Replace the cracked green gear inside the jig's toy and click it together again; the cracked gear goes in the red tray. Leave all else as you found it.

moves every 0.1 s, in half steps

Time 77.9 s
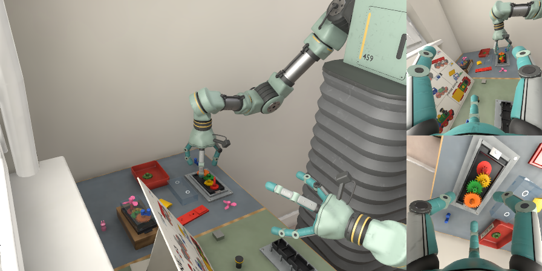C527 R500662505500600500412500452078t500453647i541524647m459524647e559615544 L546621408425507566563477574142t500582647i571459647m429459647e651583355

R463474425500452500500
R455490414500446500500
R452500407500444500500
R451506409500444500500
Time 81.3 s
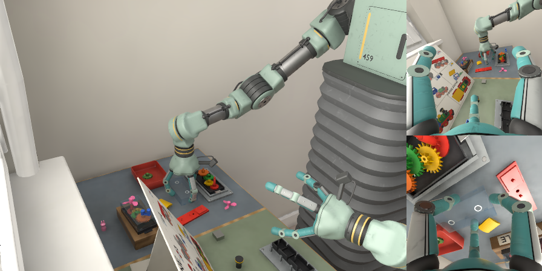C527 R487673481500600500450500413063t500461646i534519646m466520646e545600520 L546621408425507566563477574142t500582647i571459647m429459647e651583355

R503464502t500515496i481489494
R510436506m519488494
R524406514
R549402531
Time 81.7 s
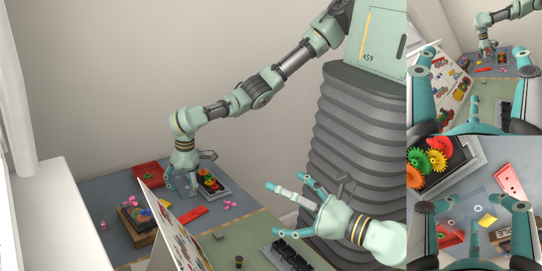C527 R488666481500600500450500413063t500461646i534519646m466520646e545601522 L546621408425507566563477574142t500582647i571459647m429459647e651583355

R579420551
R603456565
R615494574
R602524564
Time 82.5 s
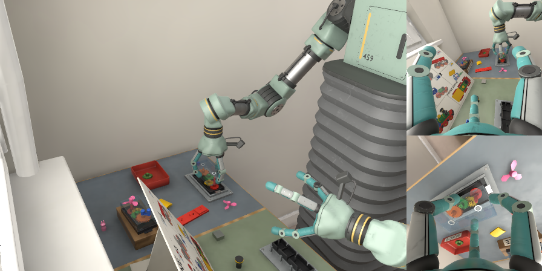C527 R509664494500600500450500414063t500461646i534519646m466520646e561616541 L546621408425507566563477574142t500582647i571459647m429459647e651583355

R503510502
hold
hold
hold
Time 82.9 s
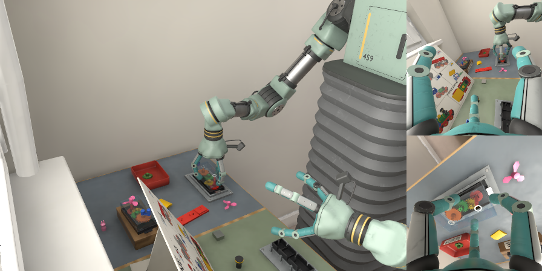C527 R509666494500600500450500413063t500461646i534519646m466520646e561617541 L546621408425507566563477574142t500582647i571459647m429459647e651583355

Ri481490494m519487494
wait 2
R502504504500496500500
R501512505
R503516506
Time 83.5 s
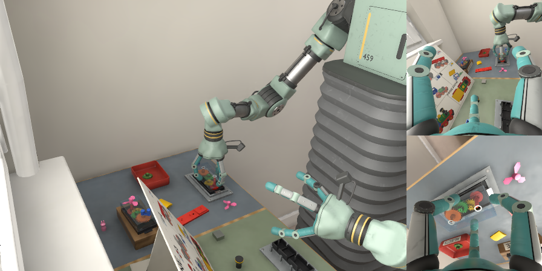C527 R509667494500600500451500413063t500461646i534520646m465520646e561617541 L546621408425507566563477574142t500582647i571459647m429459647e651583355

R502516504500498500500
R502512504
R502508501
R502504501
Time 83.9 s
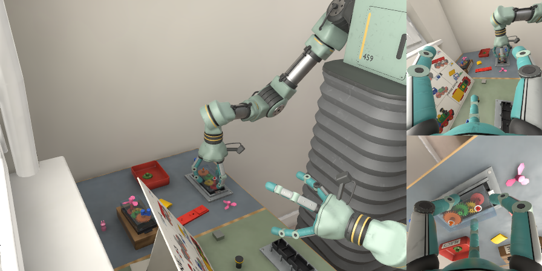C527 R509669494500600500452500412063t500461646i534520646m465520646e562617541 L546621408425507566563477574142t500582647i571459647m429459647e651583355

hold
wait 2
R501504503
R501510503
R501512503498498499500
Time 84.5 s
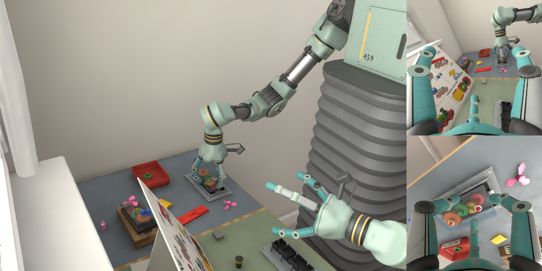C527 R509669494500600500452500412062t500461646i534520646m465520646e562617541 L547621408425507566563477574142t500582647i571459647m429459647e651583355

R503514502
R503514502498500499500
R503512502498502499500
R503506502
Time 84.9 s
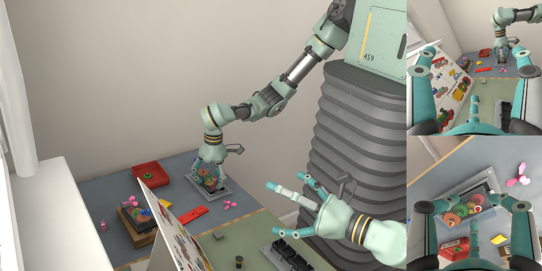C527 R509670494499600500452500412062t500461646i534519646m465520646e562617541 L547621408425507566563477574142t500582647i571459647m429459647e651583355

R503500502
R503494502
R502488504
R502488504500498500500
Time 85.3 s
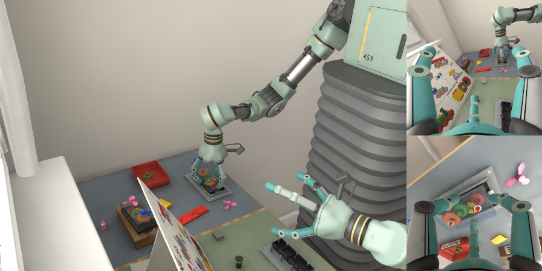C527 R509669494500600500451500413062t500461646i534519646m465520646e562617541 L546622408425507566563477574142t500582647i571459647m429459647e651584355

hold
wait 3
R502496501t500508498i491495498m510493497
R502498501t500499500i500499500m501500500
Rt500498500i501501500m499501500
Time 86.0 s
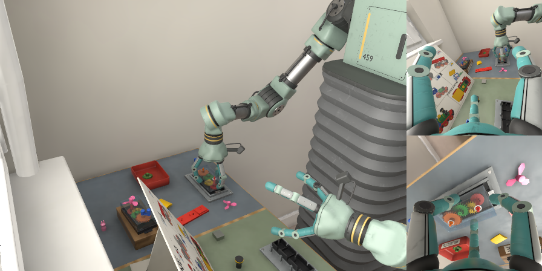C527 R509669494500600500452500412064t500460646i534520646m464520646e562617541 L546621408425507566563477574142t500582647i571459647m429459647e651583355

R502496501t500498500i502501500m498501500
R502482501t500497500i503502500m497501500
R501464505t500496500i504502500m496502500
R494446522t500496500m497502500
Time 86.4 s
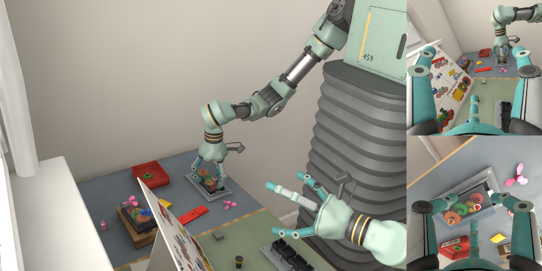C527 R509668494500600500452500412071t500457646i537521646m461522647e561617541 L546621408425507566563477574142t500582647i571459647m429459647e651583355

R487440546m499501500e486488524
R475454578498502499500e487486543
R467476604i501501500
R461496623
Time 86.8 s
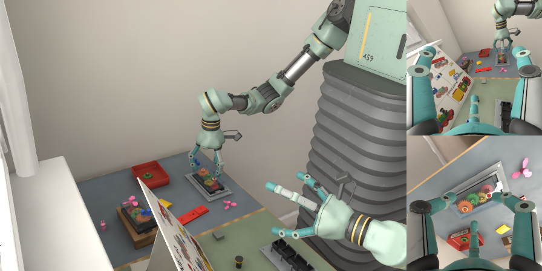C527 R506661503500600500452499412075t500454646i539522646m460523647e560615547 L546621408425507566563477574142t500582647i571459647m429459647e651583355

R459508631501502498500
R457512634
R459518631
R466532610500502500500e504490544
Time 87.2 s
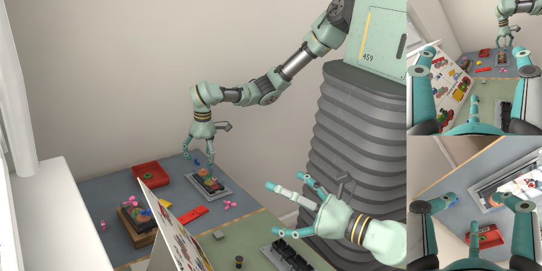C527 R500662522501600500451500413076t500454646i539523646m460523647e559612559 L546621408425507566563477574142t500582647i571459647m429459647e651583355

R475546583
R487542550
hold
R498512511
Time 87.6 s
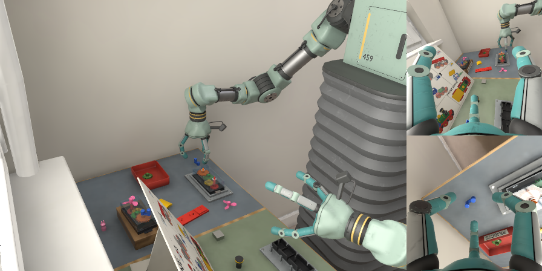C527 R497669532501600499450500413076t500454646i539523646m460523647e560612562 L546621408425507566563477574142t500582647i571459647m429459647e651583355

hold
hold
hold
hold
R504500500500498500500t500508500i493496500m507496500
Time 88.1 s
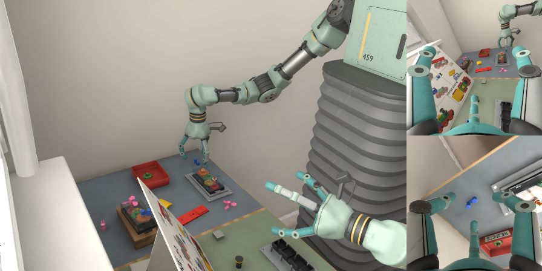C527 R496669532501600500450500413076t500454646i539523646m460523647e561612562 L546621408425507566563477574142t500582647i571459647m429459647e651583355

R504504500500496500500t500512500i490494500m510494500
R504506500500494500500t500512500i490494500m510494500
R503508499499492502500t500512500i490494500m510494500
R502508501499492502500t500512500i490494500m511494500
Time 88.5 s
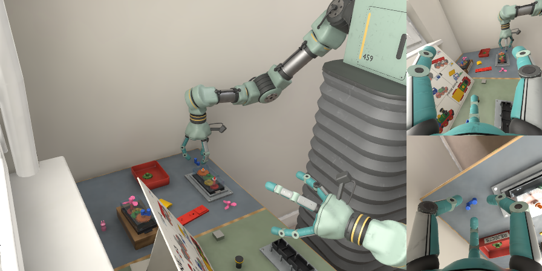C527 R497670532501600500453500412050t500468646i529517646m471517647e561612562 L546621408425507566563477574142t500582647i571459647m429459647e651583355

R502508501499492502500t500510500i490494500m510494500
R502508501500492500500t500503499i495497499m505497498
R502508501500492500500t500502500i498499500m502499500
R502510501t500503499i497498499m504498499
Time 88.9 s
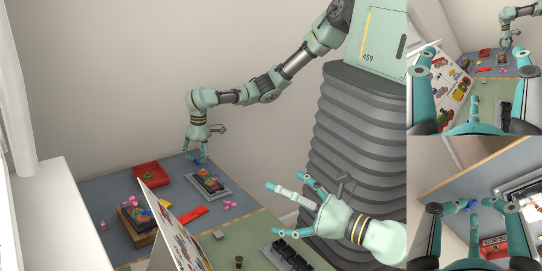C527 R497672532500600500456500410032t500476646i521512646m479512646e561612562 L546621408425507566563477574142t500582647i571459647m429459647e651583355

R502510501500494500500t500509497i490494496m511494496
R502510501t500501500i499499500m501499500
R502510501t500504499i494496498m506497498
R502508501t500496502i504502502m495503502
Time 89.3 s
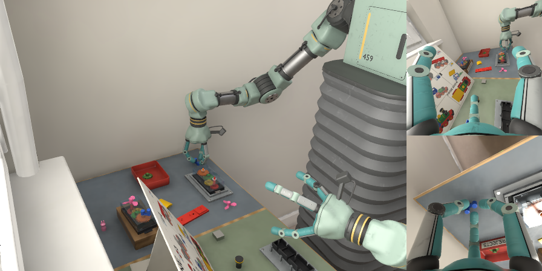C527 R497674532500600500458500409021t500481645i516509645m484509645e561613562 L546621408425507566563477574142t500582647i571459647m429459647e651583355

R502508501i503502502m497502502
R502508501
R503508499m498501501
R503506499
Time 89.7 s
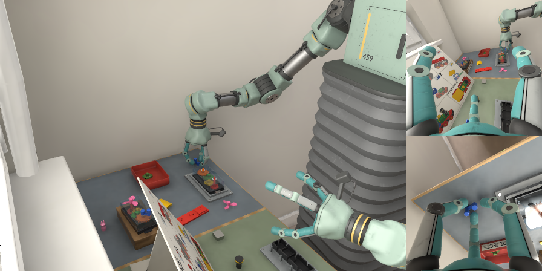C527 R497676532500600500459500409027t500478646i519511646m482511646e561613561 L546621408425507566563477574142t500582647i571459647m429459647e651583355

hold
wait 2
Rt500504500i497498500m503498500
Ri496498500m504498500
Rt500504500
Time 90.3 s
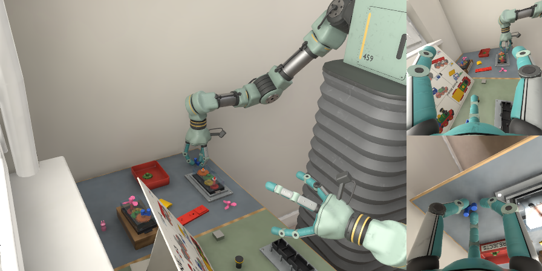C527 R497676532500600500459500409023t500481646i517510647m483510646e561613561 L546621408425507566563477574142t500582647i571459647m429459647e651583355

Rt500504500i496498500m504498500
Rt500504500i496498500m504498500
Rt500504500i496498500m504498500
Rt500504500i496498500m504498500
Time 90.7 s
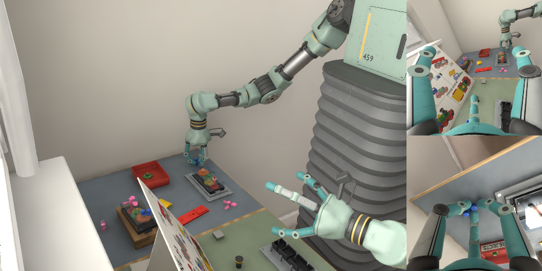C527 R497676532500600500459500409014t500485646i513508647m487507646e561613561 L546621408425507566563477574142t500582647i571459647m429459647e651583355

Rt500504500i496498500m504498500
Rt500504500i496498500m504498500
Rt500501500i499499500m501500500
Rt500505497i493496496m507496496
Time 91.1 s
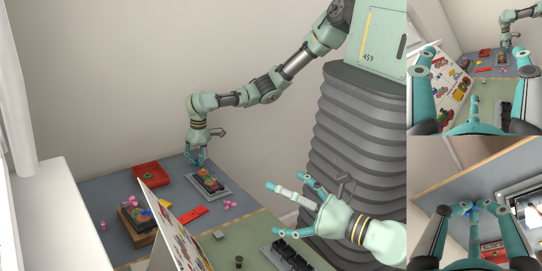C527 R497676532500600499459500409009t500488647i511506647m489506647e561613561 L546621408425507566563477574142t500582647i571459647m429459647e651583355

Rt500509495i487493492m513493492
R502498504t500513493i483491489m516491489
R502480504t500512494i484491490m515491490
R502458501t500511494
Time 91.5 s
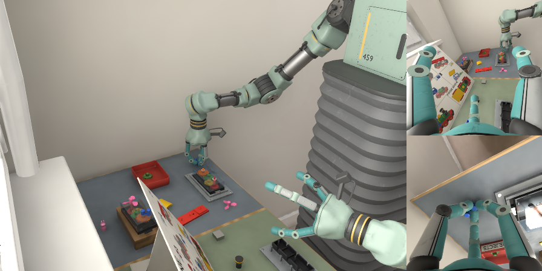C527 R497675532501600500459500409006t500489646i510506646m490506646e561613561 L546621408425507566563477574142t500582647i571459647m429459647e651584355

R503426490502504501500
R506406474500508500500m514492491
R512410440500510500500
R517430411500512500500
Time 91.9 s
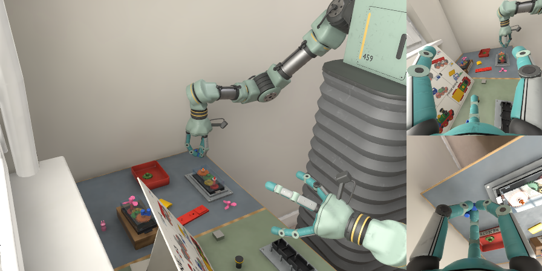C527 R498663528500600500455500410006t500489646i510506646m491506646e560611562 L546621408425507566563477574142t500582647i571459647m429459647e651583355

R522454383500512500500e480506426
R523472377500512500500e485510415
R521488392
R517502419500506500500
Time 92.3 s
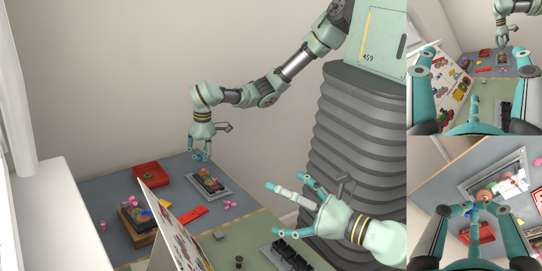C527 R501659510500600500451500413006t500489646i510506646m491506646e558613552 L546621408425507566563477574142t500582647i571459647m429459647e651583355

R511508453
R506508478
hold
hold
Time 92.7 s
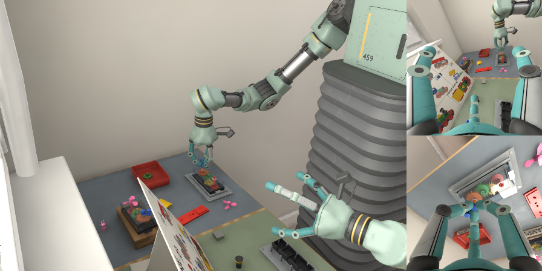C527 R501661506500600500450500414006t500489646i510506646m491506646e557613547 L546621408425507566563477574142t500582647i571459647m429459647e651583355

R503500499
hold
hold
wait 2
R502502504
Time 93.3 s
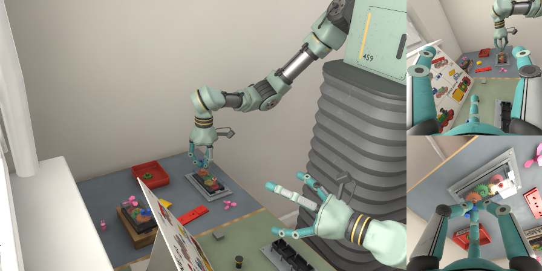C527 R502661506500600500450500414006t500489646i510506646m491506646e558613547 L546621408425507566563477574142t500582647i571459647m429459647e651583355

R502506504
R502512504m513491491
R502514504
R502516501
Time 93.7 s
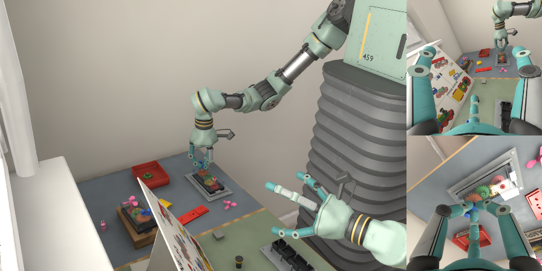C527 R502663506500600500450500414006t500489646i510506646m490506646e558614547 L546621408425507566563477574142t500582647i571459647m429459647e651583355

R502514501
R502512501
R502510501
R503510502
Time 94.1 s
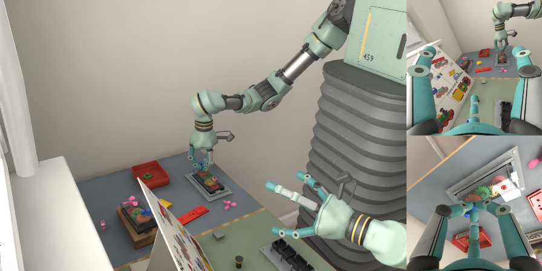C527 R502664506500600500450500414006t500489646i510506646m490505645e558614547 L547621408425507566563477574142t500582647i571459647m429459647e651583355

hold
R503502502
R503496502
R503492502
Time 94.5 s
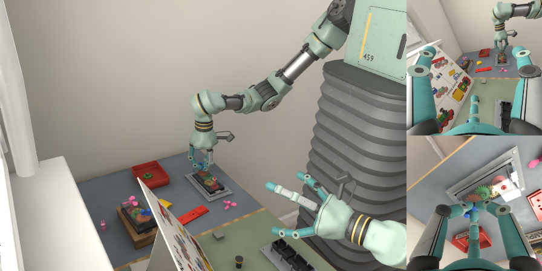C527 R502664506500600500450500414006t500489646i510506646m490505645e558614547 L546621408425507566563477574142t500582647i571459647m429459647e651583355

R502488504
hold
hold
hold
hold
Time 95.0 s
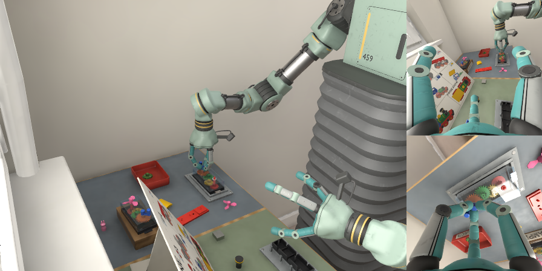C527 R502664506500600500450500414006t500489646i510506646m490505645e558614547 L546621408425507566563477574142t500582647i571459647m429459647e651583355

R502498501t500509495i489493493m510493494
R502500501t500503499i496498498m504498498
R502502501t500499500i501500500m499500500
R502496501t500498500i502501500m498501500
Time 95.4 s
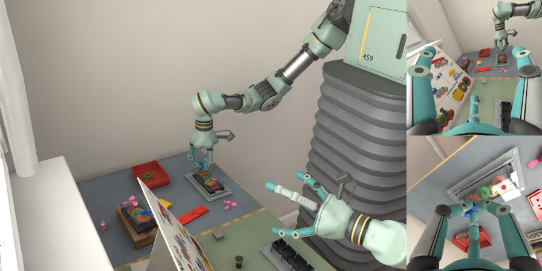C527 R502664506500600500450500414008t500488646i511506646m489506646e558614547 L546621408425507566563477574142t500582647i571459647m429459647e651583355

R502478501t500497500i502502500m497502500
R506458494t500496500i503502500m497502500
R523454465t500493500i506504500m494504500
R547464428t500493500i506503500e505508456
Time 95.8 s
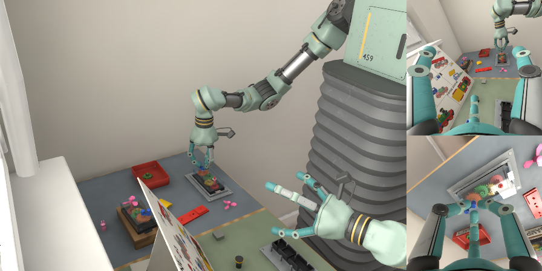C527 R502660505500600500450500414017t500483646i514509646m486508646e558613547 L546621408425507566563477574142t500582647i571459647m429459647e651583355

R568484394e517518431
R581500373m498501501e526524416
R586512365e530524409
R584522368e533522408
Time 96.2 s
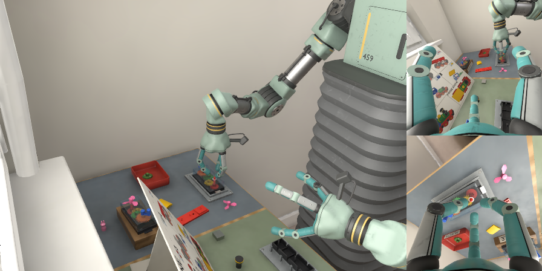C527 R512659488500600500450500414027t500478646i518511646m482511646e561616537 L546621408425507566563477574142t500582647i571459647m429459647e651583355

R571542391m499500500
R551560421
R531556455
R515538479i501500500
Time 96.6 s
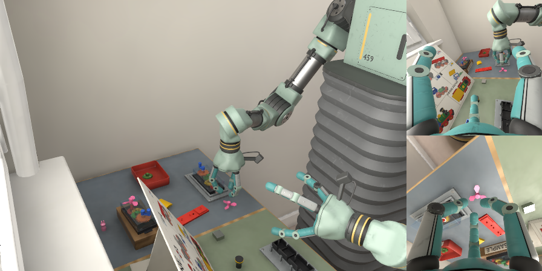C527 R521666474500600501450501414027t500478646i518511646m481511647e565619527 L546621408425507566563477574142t500582647i571459647m429459647e651584355

hold
R504506500
hold
hold
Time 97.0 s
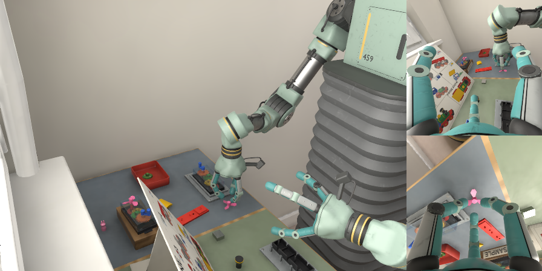C527 R522669473500600500450500414028t500478646i519511646m481511647e566620527 L546621408425507566563477574142t500582647i571459647m429459647e651584355

hold
R502516501500488500500
R503534502500480500500
R503542502500480500500
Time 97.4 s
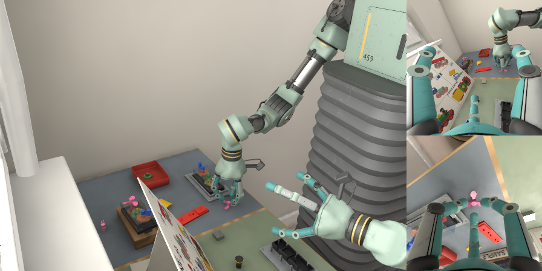C527 R522672472500600500454500411028t500478646i519511646m481511647e566620527 L546621408425507566563477574142t500582647i571459647m429459647e651584355

R501538503499486502500
R502524501
hold
hold
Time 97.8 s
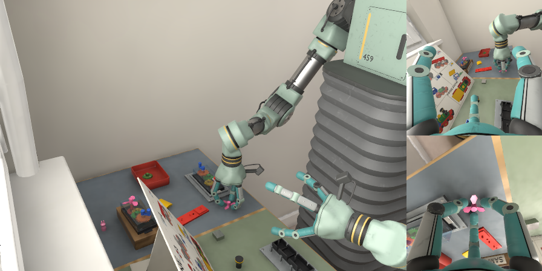C527 R522676472500600500458500409028t500478646i519511646m481511646e566620528 L546621408425507566563477574142t500582647i571459647m429459647e651584355

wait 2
Rt500503500i497499500m504499500
Rt500504500i496498500m504498500
Rm504498500
Rt500504500i496498500m504498500
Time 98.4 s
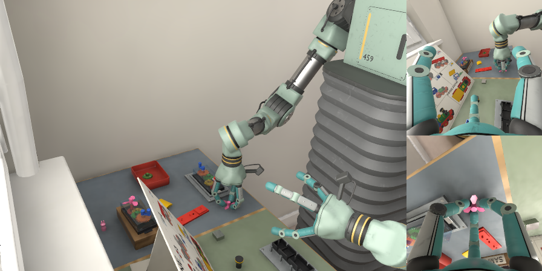C527 R522676472499600500458500409021t500482646i516509646m484509646e566620528 L546621408425507566563477574142t500582647i571459647m429459647e651584355

Rt500504500i496498500m504498500
Rt500504500m504498500
Rt500504500i496498500m504498500
Rt500504500i496498500m504498500
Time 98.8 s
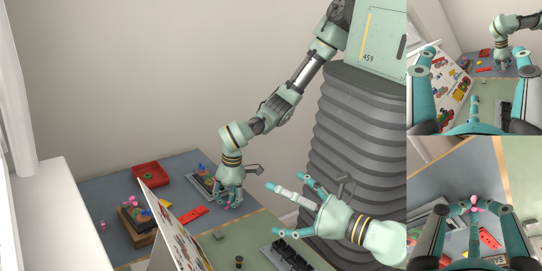C527 R522676472499600500458500409012t500486646i512507646m488507647e566620528 L546621408425507566563477574142t500582647i571459647m429459647e651584355

Rt500504500i496498500m504497500
Rt500499500i499500500m501499500
Rt500504497i494496496m507496496
Rt500509495i488493492m513493492
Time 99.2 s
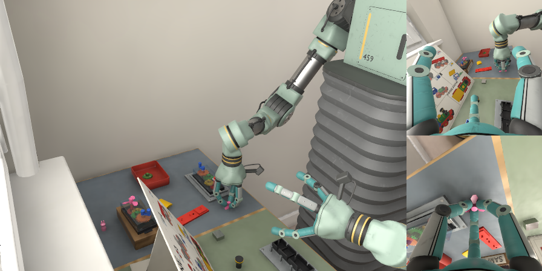C527 R522676472499600500458500409009t500487646i511506647m489506647e566620528 L546621408425507566563477574142t500582647i571459647m429459647e651584355

R502496504t500513493i484491489m516491489
R501480503t500512494i485492491m515491490
R500458504
R497426510500504500500
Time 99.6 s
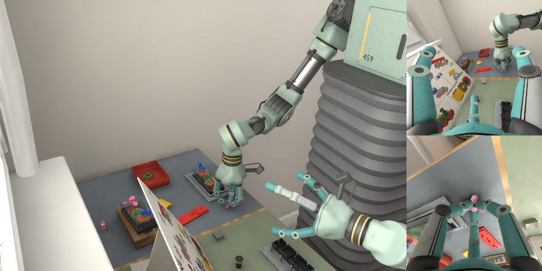C527 R522674473500600500459500409006t500489646i510505645m490505646e566620528 L546621408425507566563477574142t500582647i571459647m429459647e651584355

R492404518500506500500m515492491
R477404544500510500500
R461418572500510500500
R446442596500512500500
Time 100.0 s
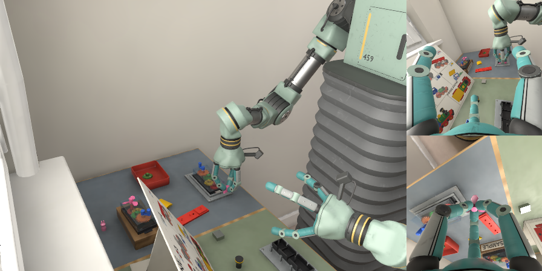C527 R520661477499600500455500411006t500489646i510506646m490506646e564618531 L546621408425507566563477574142t500582647i571459647m429459647e651584355

R441464605500510500500e472482560
R450492589500508500500e485488547
R465512565500506500500e496496530
R482520538
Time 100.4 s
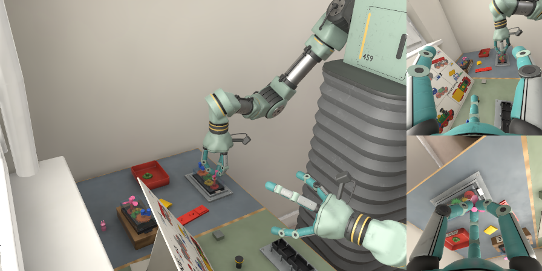C527 R512658491500600500451499413006t500489646i510506646m490506646e561617539 L546621408425507566563477574142t500582647i571459647m429459647e651583355

R492516518
hold
R501504503
hold
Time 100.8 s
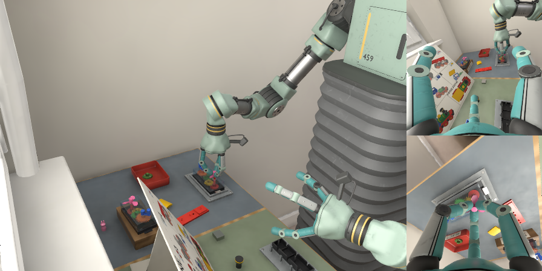C527 R511661493500600500450500413006t500489646i510506646m490506646e561617540 L546621408425507566563477574142t500582647i571459647m429459647e651583355

hold
hold
hold
R502502504
R502506504
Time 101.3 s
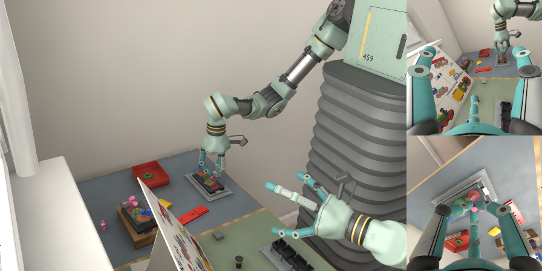C527 R511661493500600500450499413006t500489646i510506646m490506646e561617540 L546621408425507566563477574142t500582647i571459647m429459647e651583355

R502512504
R502514504
R503516502
R503514502
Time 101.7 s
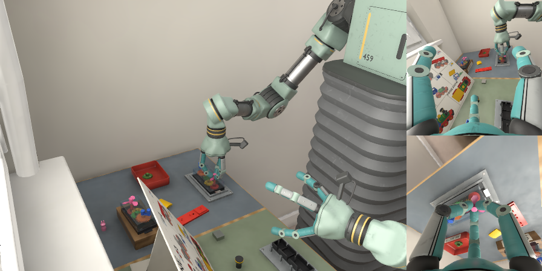C527 R511664493500600500450500413006t500489646i510506646m490506646e562617540 L546621408425507566563477574142t500582647i571459647m429459647e651583355

R502512501
R502510501
hold
hold
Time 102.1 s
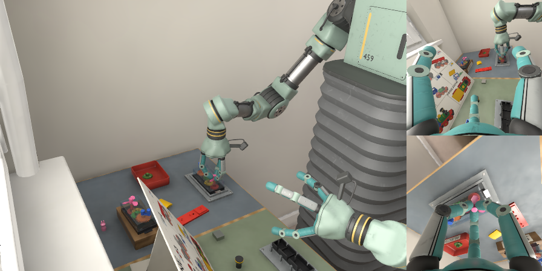C527 R511664493499600500450499413006t500489645i510506645m490506646e562618540 L547621408425507566563477574142t500582647i571459647m429459647e651583355

R502502504
R502496504
R502492504
R501488503
R502486501
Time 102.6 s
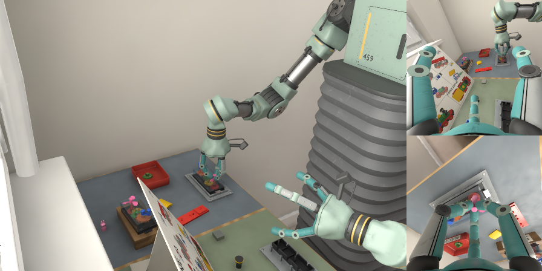C527 R511664493500600500450500413006t500489645i510506646m490506646e562618540 L546622408425507566563477574142t500582647i571459647m429459647e651584355

hold
R502490501
Ri487491491
hold
